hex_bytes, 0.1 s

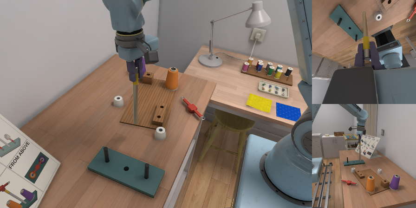R -38 333 495, 9 99 -8, 70 -1 72, 12. Camera 587, 4 65 76, 100 -6 0

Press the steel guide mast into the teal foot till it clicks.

76271486C800800800FF6
